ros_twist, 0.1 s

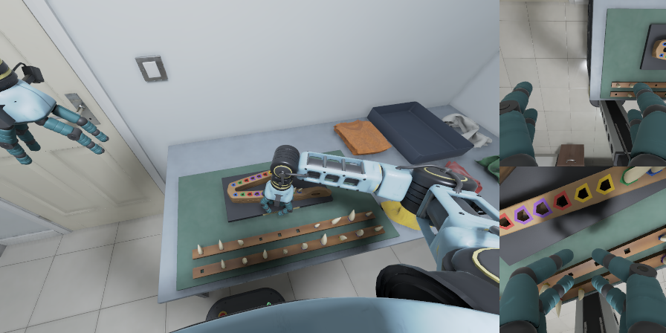R 386 -161 124, -7 2 -100, -44 -90 1, 20, tips 18 -18 131, 19 18 131, -19 19 131, -19 -19 131. L 469 301 430, 0 0 -100, 0 -100 0, 112, tips 19 66 131, 19 -66 131, -19 -66 131, -19 66 131. Base. Head -12 52. Camera 127 -15 710, 60 -13 -79, -21 -98 0

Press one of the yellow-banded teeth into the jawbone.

right_twist: {linear: {x: -0.078, y: 0.106, z: 0.009}, angular: {x: 0.07, y: -0.01, z: 1.88}}
right_gripper: {position: 0.020}
right_thumb: {thumb_x: 0.000, thumb_y: 0.000, thumb_z: 0.000}
right_index: {index_x: 0.000, index_y: 0.000, index_z: 0.000}
right_middle: {middle_x: 0.000, middle_y: 0.000, middle_z: 0.000}
right_ring: {ring_x: 0.000, ring_y: 0.000, ring_z: 0.000}
left_twist: {linear: {x: 0.000, y: 0.000, z: 0.000}, angular: {x: 0.00, y: 0.00, z: 0.00}}
left_gripper: {position: 0.112}
left_thumb: {thumb_x: 0.000, thumb_y: 0.000, thumb_z: 0.000}
left_index: {index_x: 0.000, index_y: 0.000, index_z: 0.000}
left_middle: {middle_x: 0.000, middle_y: 0.000, middle_z: 0.000}
left_ring: {ring_x: 0.000, ring_y: 0.000, ring_z: 0.000}
cmd_vel: {linear: {x: 0.000, y: 0.000}, angular: {z: 0.00}}
head: {pan: 0.00, tilt: 0.00}
